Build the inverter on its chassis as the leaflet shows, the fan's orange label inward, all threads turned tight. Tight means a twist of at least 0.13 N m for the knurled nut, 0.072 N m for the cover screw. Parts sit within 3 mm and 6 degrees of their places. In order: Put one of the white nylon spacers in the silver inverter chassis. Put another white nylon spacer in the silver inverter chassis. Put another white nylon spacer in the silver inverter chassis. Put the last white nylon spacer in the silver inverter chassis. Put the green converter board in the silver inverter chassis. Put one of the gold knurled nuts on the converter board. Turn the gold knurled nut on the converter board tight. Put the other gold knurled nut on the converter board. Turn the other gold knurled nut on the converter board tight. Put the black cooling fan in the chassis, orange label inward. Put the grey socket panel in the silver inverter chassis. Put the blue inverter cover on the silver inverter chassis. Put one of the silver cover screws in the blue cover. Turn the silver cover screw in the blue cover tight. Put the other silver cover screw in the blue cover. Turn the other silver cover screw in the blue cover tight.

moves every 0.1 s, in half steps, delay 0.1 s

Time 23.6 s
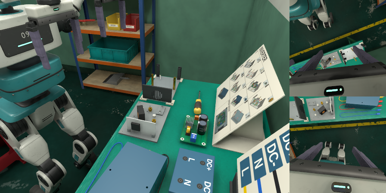C535 R429566403500600500447500415128e374511353 L462563470500600500553500585128e436504540

hold
B504500502
B515500507
B529500514
B542501521
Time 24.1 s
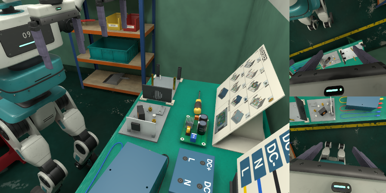C535 R433566402501600500449500414128e377511351 L465563469501600500551500586128e438504539

B552501526
B558502528
B560502529
B557501528
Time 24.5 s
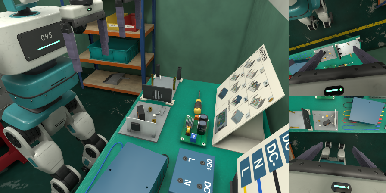C535 R458566397500600500456500410128e403511343 L484563466500600500544500590128e450504535

R500500502 L500500502 B550501525
B541501521
B529501515
B514500507
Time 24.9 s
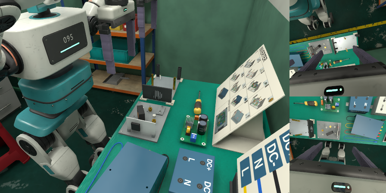C535 R480566394500600500462500407128e432511336 L501564466500600500538500593128e463505531

R496498499 L496498499
hold
hold
hold
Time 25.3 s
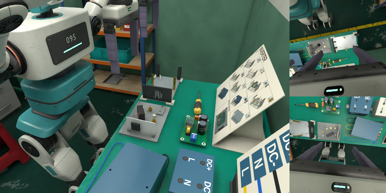C535 R481566394500600500463500407128e436511335 L502563466500600500537500593128e465504530

hold
hold
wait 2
L501500504500498500500
L502500511498496500500
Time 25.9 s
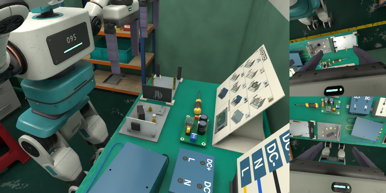C535 R482566394500600500463500407128e436511335 L503563466500600500537500593128e465504530

L503500519496494499500e489508516
L504500525496492499500e482508521
L505500531496490497500e482512525
L506502535496488499500e481520531
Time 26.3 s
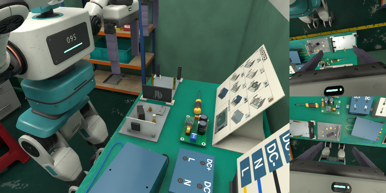C535 R482566394500600500463500407128e436511335 L503563470501600497532502595128e463506534

L504506539494488499500e478524535
L503510541492488501500e475530539
L501512543490486500500e477536541
L497516540489486502500e477542543
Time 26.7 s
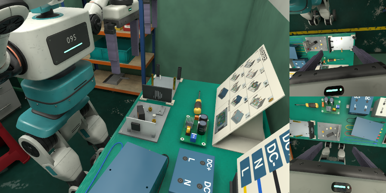C535 R482566394500600500463500407128e436511335 L504565479502600492523508597128e458512541

L496522536487488504500e479548539
L495528530487490504500e484556538
L492532523487494506500e490560535
L490536514487496506500e495564532
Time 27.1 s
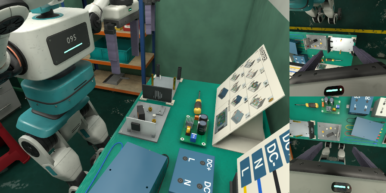C535 R482566394500600500463500407128e436511335 L503570486500598481514519597128e454523551

L489540502487500506500e502568527
L487540490485504508500e511570518
L487540480487506508500e518568511
L485540469489510506500e528564503
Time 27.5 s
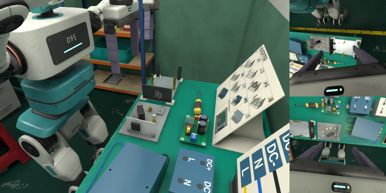C535 R482566394500600500463500407128e436511335 L500579486495595469514531594128e454539557

L482538459489516506500e537566498
L481532452491520505500e547560487
L482528448493522503500e552554480
Re500500500 L479526444496524501500e555544473
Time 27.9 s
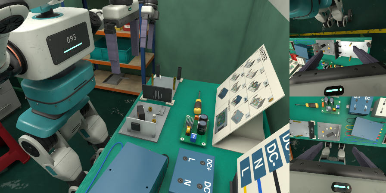C535 R482566394500600500463500407128e436511335 L497586476488592464524538589128e462552556

L479520442498526498500e558532469
L477516443503528494500e561520463
L476514449505526495500e557508461
L477512454507526493500e556498456
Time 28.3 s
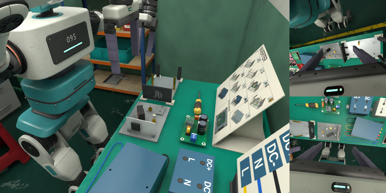C535 R482566394500600500463500407128e436510335 L492591464482593467542537583128e475560549

L480510460510526489500e552488458
L481508467510526487500e545482459
Re500500500 L484508473510524487500e539476460
L485508479512522488500e533470461
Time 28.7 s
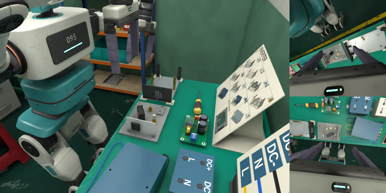C535 R482566394500600500463500407128e436510335 L488593455484596478560527575128e486558540

L490506484512518488500e529470462
L492504489512516488500e524470465
L495504493512514488500e519470469
L499502496512512488500e515466472
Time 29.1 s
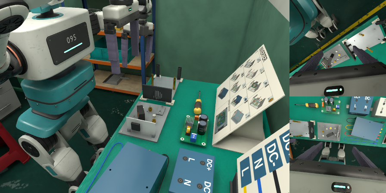C535 R482566394500600500463500407128e436511335 L486594452491599490572513568128e493551531

L500502498510510489500
L500502500508508491500e507478481
L500502502507506493500
L500500500505504495500
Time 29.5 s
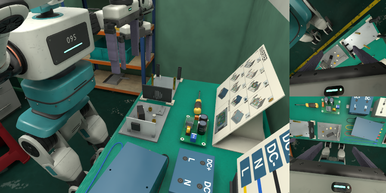C535 R482566394500600500463500407128e436511335 L486595452499600498578502563128e496546526

L500500500502502498500
hold
hold
R495504491 L506498489500500500491e504492490
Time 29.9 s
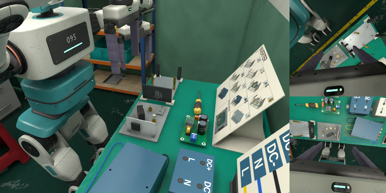C535 R482566394500600500463500407128e436511335 L486595452500600500578500562128e497544524

R487512478 L513496472500498500465e512490474
R479522456 L525494447500496500500e522488451
R472530439 L536496427500494500460e529490432
R464536425 L543500410500494500460e530490416
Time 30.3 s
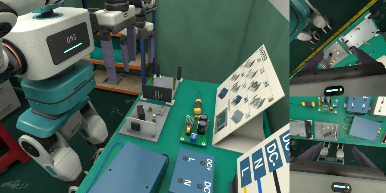C535 R478570387500600500463500407128e433512330 L490594444500600500577500564111e500542519

R459540418 L546506404500494500460
R457542414 L546520404498494498460
R457542414 L543540412498494498460
R457542416e432540444 L533568433498496498477
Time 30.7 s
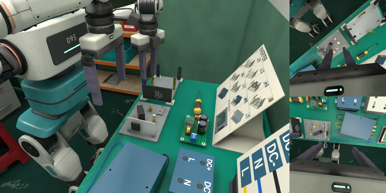C535 R470579369500600501463501407128e422520315 L500597423499600500574500567032e506542499

R457542416e427538451 L522590455498496498500
R459542416e426542457 L512604478
R459542416e427546464 L505608493
R462538423e430544472 L500602498498500500500
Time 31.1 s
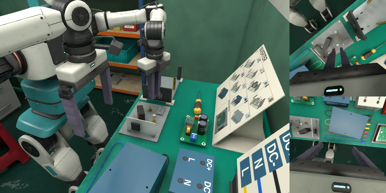C535 R461588350500600501463501407128e406529303 L505617415500600501572500569020e508550490

R466534434 L498588500
R475524453 L500564500
R484514471 L500540500
R494506487 L500518500
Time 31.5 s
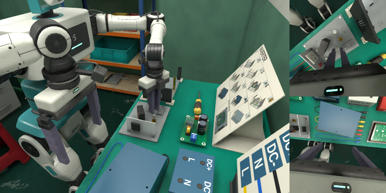C535 R455595337500600501463501407128e392538298 L505634415500600500572500569020e509559490

hold
R500500500
hold
L500500500
L500510500
L500518500
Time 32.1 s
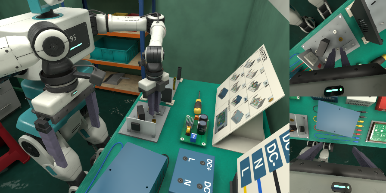C535 R454595336500600500463500407128e391539297 L505636415500600500572500569020e509560490

L500522500
L500522500
L500514500
hold
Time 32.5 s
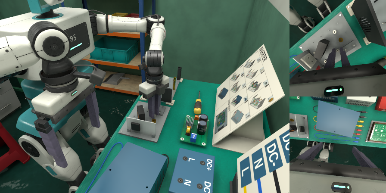C535 R454595336500600500463500407128e391539297 L505640415500600500572500569020e509563489

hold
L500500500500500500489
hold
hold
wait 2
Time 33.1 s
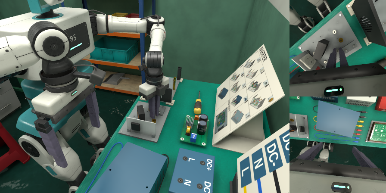C535 R454595336500600500463500407128e391539297 L505641415500600500572500569012e509563489

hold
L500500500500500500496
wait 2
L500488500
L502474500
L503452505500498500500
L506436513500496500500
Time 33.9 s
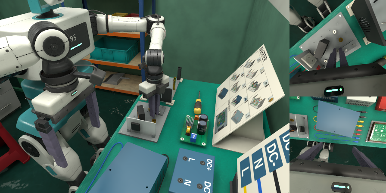C535 R454595336500600500463500407128e391539297 L505638415500600500572500569012e509562490

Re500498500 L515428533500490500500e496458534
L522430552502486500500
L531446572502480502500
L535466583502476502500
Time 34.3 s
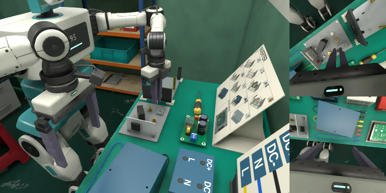C535 R454595336500600500463500407128e391539297 L508623422501600500568500574013e508554497

L540484588500474500500
L540494590500474500500
L540502590502474500500
L538510589502474500500
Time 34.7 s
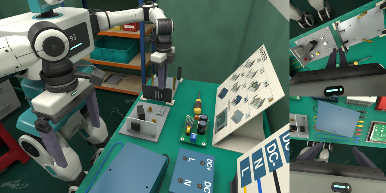C535 R454595336500600500463500407128e391539297 L516618441500600499552501585012e503553515

L539526585502474500500
L534540575500478500500
L521558546500488498500e481514527
L507566517e494512509
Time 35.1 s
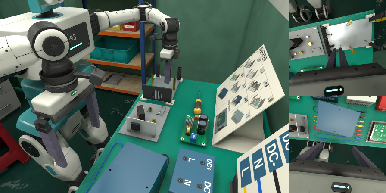C535 R454595336500600500463500407128e391539297 L524623459499600499535501594012e495556529

L502552502
L500532498
L498516500500498500500
L500504500
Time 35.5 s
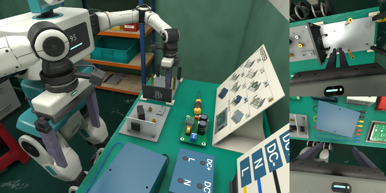C535 R454595336500600500463500407128e391539297 L524634462500600500534500594012e494558530

hold
hold
L500502500
L500506500
L502508500
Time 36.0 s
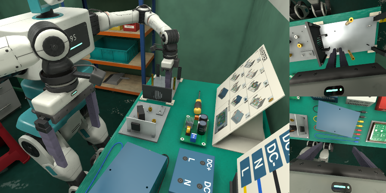C535 R454595336500600500463500407128e391539297 L524635462500600500533500594012e494559530

L500508500
L500510500
L500510500
L500510500
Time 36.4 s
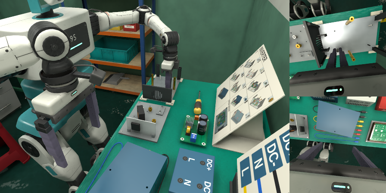C535 R454595336500600500463500407128e391539297 L525637462500600500533500594012e494559530

L500510500
L500510498
L500508500
L500508500
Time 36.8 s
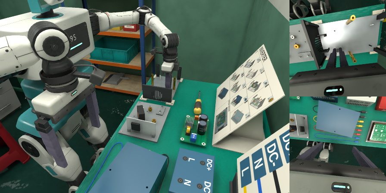C535 R454595336500600500463500407128e391539297 L525639462500600500533500594012e495560530

L500510500
L500508500500500500510
L500502500500500500507
L500500500
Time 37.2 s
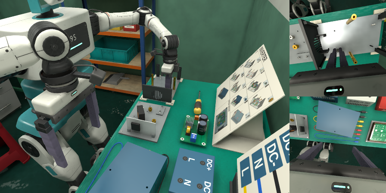C535 R454595336500600500463500407128e391539297 L525641462500600500533500594012e495561529

hold
hold
hold
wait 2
L500486500500504500500
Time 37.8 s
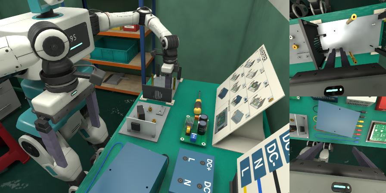C535 R454595336500600500463500407128e391539297 L525641462500600500533500594019e495561529

L498468500500508500500
L493444495500514500500
L486424486500522500500
L469418469500530500500
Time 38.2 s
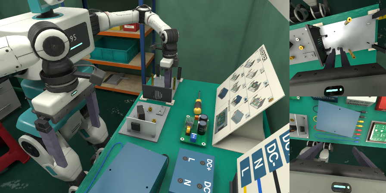C535 R454595336500600500463500407128e391539297 L524632461500600500541500591019e494559530

L449426451500534500500
L433450438502534500500
L425474429502534502500e529478446
L423492425500534502500
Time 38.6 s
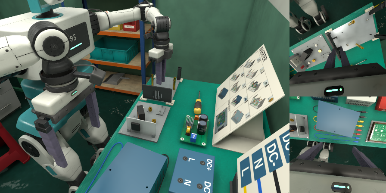C535 R454595336500600500463500407128e391539297 L512618449501600500563499578019e498554525

L421504424500532502500
L423520427500528502500
L432538434500526500500
L456560458498516500500
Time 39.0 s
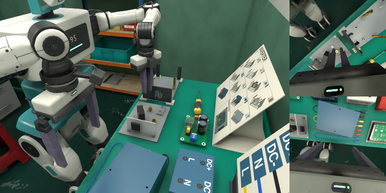C535 R454595336500600500463500407128e391539297 L496621433500600501579499561019e505552509

L483574483498506502500
L496562497
L500540500
L500518500
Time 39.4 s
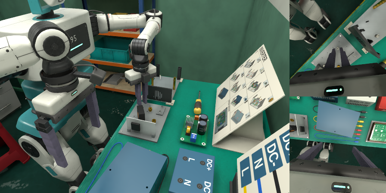C535 R454595336500600500463500407128e391540297 L491634429500600500582500557019e507559502

hold
hold
L502510500
L502518500
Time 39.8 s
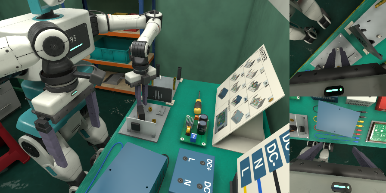C535 R454595336500600500463500407128e391540297 L491636429500600500582500557019e507560502

L500522500
L500520500
L500514500
hold
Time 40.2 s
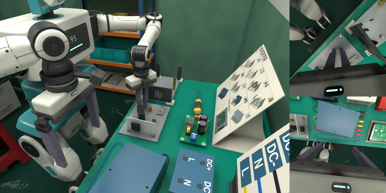C535 R454595336500600500463500407128e391540297 L492640429500600500582500557019e507562502

hold
L500498500500500500490
hold
hold
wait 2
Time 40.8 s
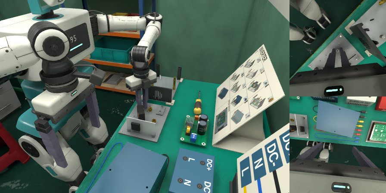C535 R454595336500600500463500407128e391540297 L492640429500600500582500557013e507563502

hold
hold
L500500500500500500496
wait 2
L500488500
L500474502
L501450506500498500500
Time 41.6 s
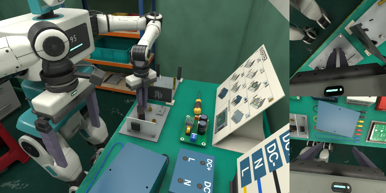C535 R454595336500600500463500407128e391540297 L492638429500600500582500557012e507562502

Re500500498 L506430513500496500500e497458518
L515424535500488500500
L521428554500480500500
L528448576502474500500
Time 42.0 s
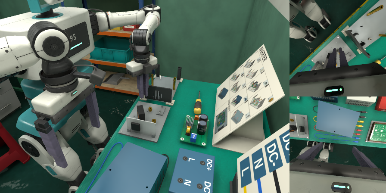C535 R454595336500600500463500407128e391539297 L494624434500600499578500563012e506555507

L532470588502470500500
L535490595502466500500
L537504595502466500500
L536522591502468500500
